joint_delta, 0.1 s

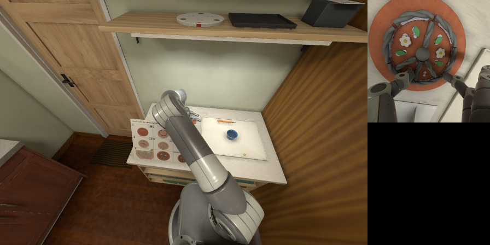R joints -48 61 -39 80 17 62 60, 665 222 911, 3 -13 -99, 28 -95 13, 70, tips 0 -47 175, 30 123 159, 0 46 177, -30 124 157. Torso joints 840. Base. Camera 16 164 1703, 63 6 -77, 10 -100 0

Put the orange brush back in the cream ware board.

R498500498500497501502501t500500500i500503497m500500500r500500500 B500500500
